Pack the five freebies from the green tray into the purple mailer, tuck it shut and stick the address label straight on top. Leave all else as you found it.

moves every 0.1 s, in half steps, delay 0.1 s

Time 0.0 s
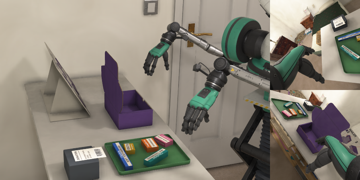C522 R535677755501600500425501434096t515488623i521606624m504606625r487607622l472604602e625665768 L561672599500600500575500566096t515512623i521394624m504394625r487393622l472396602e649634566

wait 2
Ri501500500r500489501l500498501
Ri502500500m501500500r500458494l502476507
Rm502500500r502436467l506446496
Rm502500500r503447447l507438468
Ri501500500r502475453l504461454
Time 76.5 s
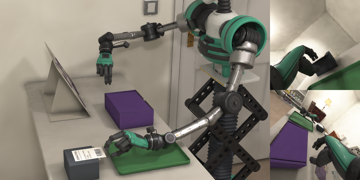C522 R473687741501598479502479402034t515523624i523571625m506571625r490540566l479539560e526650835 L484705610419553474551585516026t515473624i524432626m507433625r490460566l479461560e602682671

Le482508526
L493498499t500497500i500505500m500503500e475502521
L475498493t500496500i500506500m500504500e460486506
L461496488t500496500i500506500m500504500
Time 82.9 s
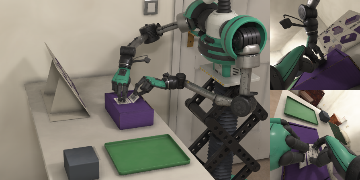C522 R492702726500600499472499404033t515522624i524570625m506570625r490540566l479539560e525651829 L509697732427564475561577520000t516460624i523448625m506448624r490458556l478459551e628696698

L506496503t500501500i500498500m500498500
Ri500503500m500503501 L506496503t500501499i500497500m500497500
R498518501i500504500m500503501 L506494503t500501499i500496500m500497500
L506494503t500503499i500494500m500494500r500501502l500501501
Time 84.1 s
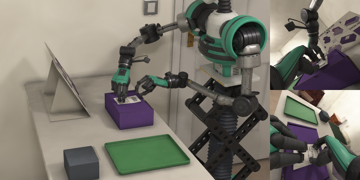C522 R492702726500600499472499404036t515521624i524573625m506571625r490540566l479539560e525651829 L512696733427564475561577520014t515468624i523439626m506439625r490460564l479461559e630696698

Rt500504500i500499500m500500501 Lr500500502
Rt500509499i500496499m500496499r500500498l500500498 L500500500
Rt501511499i499495499m500495499r500500497 L500498500
Rt501508499i500496499m500496499l500500497
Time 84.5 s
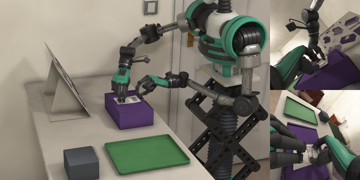C522 R492702726500600499472499404032t515523624i524570625m506570625r490540565l479539559e525651829 L512696733427564475561577520014t515468624i523439626m506439625r490460566l479461560e630696698

Rt500505499i500499500m500499500r500500497
Rt500502499i500501500m500502500r500500497l500500498
R499516498t500501500l500501498
Rt500501500i500503500r500501499
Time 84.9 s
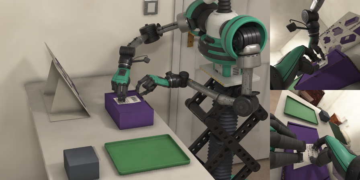C522 R492702726500600500472500404028t515524624i523567624m506568624r490540561l479540555e525651829 L513696733427564475561577520014t515468624i523439626m506439625r490460566l479461560e630696698

Rt500501501i500503501m500502501r500501500l501500500
Rm500502501r500501501l500499501
Rt500500501r500500502l500499502 L496502497
hold
Ri501502500r500500502
Rl501500501
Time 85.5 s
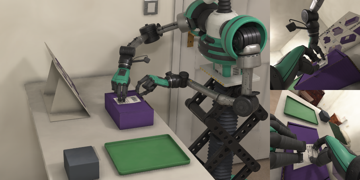C522 R492702726500600500472500404031t515524624i524570625m506569625r490541563l479539557e525651829 L512696733427564475561577520014t515468624i523439626m506439625r490460566l479461560e630696698

Rr500500501
hold
R499512503500498500500t500499500i500501501m500502501r500500501l500500501 L511500503t500505500i500495500m500495500
R499502503500496500500t500498500i500503501m500504501 L532498512
R505492504500490500500t500496500i500504500m500505500r500500502l500500502 L552490503
R515484506500480500500t500495500i500505500m500505500 L566480479
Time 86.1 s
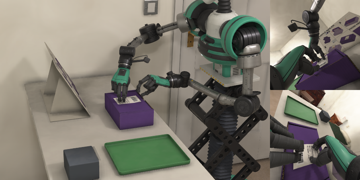C522 R492701726500600500474500404033t515523624i524571626m506571625r490541564l479539558e525651829 L517695734427564475561577520022t515472624i523435626m506435625r490460566l479461560e635695697

R528480509498472501500r500499501 L568472453500496500500
R543486515500468500500 L560470436500492500500e552476450
R550498520500466500500 L546472431498488501500
R550508520500468500500 L531476432498482501500
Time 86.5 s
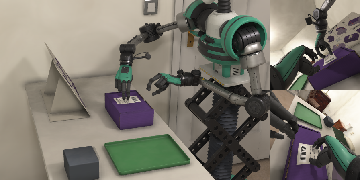C522 R499698729500600500493500400041t515519624i524575625m506575625r490540566l479539560e525650832 L529690724428564473560577522024t515473624i523434626m506434625r490460566l479461560e645691688

R541516516499476498500 L523478434499478503500
R529520511501484497500 L521478435497478504500
R517520506 L521478440497478504500
R508516502 L517480445499480503500
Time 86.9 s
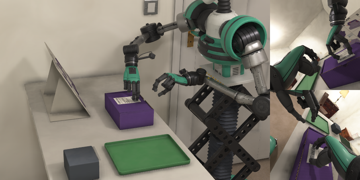C522 R506702731500600500508500400041t515519624i524575625m506575625r490540566l479539560e527652835 L534685710431562463555578529024t515473624i523434626m506434625r490460566l479461560e650689685

R503512501500500500500 L512488461498486501500
R501514502 L505494481
Rt501501500
R500512500m501501501
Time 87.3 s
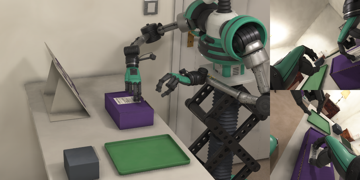C522 R507702731499600500509500400042t514518624i524575625m506574625r490540566l479539560e527652835 L536683703434562457552579533024t515473624i523434626m506434625r490460566l479461560e651688685

R499494503t502501500
R500464504
R492438523500506496500
R479434556500512491500t499500500e504464548
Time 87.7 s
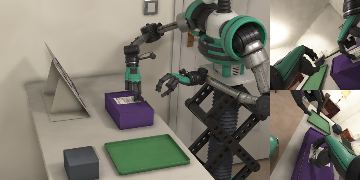C522 R507698732500600500509500400041t516519624i524575625m507576626r490540566l479539560e526650836 L536683703434562457552579533024t515473624i523434626m506434625r490460566l479461560e651688685

R467448585500518488500t499500500
R462462599499522487500
R462474604500524484500
R460476605500524484500
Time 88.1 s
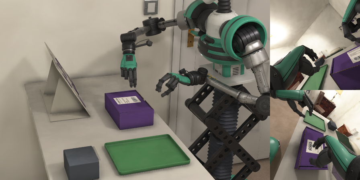C522 R501688749508600499495499400041t515519624i524575625m507576626r490540566l479539560e532644851 L536683703434562457552579533024t515473624i523434626m506434625r490460566l479461560e651688685

R465478593499520487500
R471482576501516490500
R481488548501510493500
R491494521
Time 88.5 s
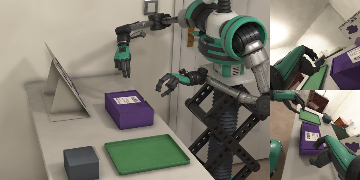C522 R495683767516599496482499402041t515519624i524575625m507576626r490540566l479539560e538640861 L536683703434562457552579533024t515473624i523434626m506434625r490460566l479461560e651688685

R498500505
R500500500502500499500
hold
hold
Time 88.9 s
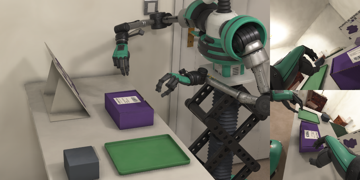C522 R495683768517598496481500402041t515519624i524575625m507576626r490540566l479539560e538640861 L536683703434562457552579533024t515473624i523434626m506434625r490460566l479461560e651688685

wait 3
L503500501
hold
R502500499
hold
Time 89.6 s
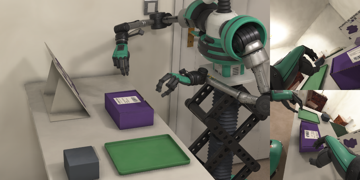C522 R495683768517598497481500402041t515519624i524575625m507576626r490540566l479539560e538640861 L536683704434562457552579533024t515473624i523434626m506434625r490460566l479461560e651688685

hold
hold
hold
hold
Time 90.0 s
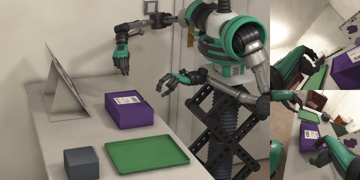C522 R495683768517598497481500402041t515519624i524575625m507576626r490540566l479539560e538640861 L536683704434562457552579533024t515473624i523434626m506434625r490460566l479461560e651688685

hold
hold
hold
hold
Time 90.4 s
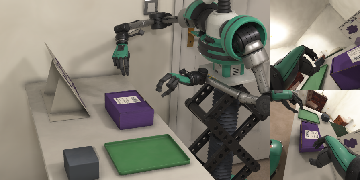C522 R495683768517598497481500402041t515519624i524575625m507576626r490540566l479539560e538640861 L536683704434562457552579533024t515473624i523434626m506434625r490460566l479461560e651688685

done
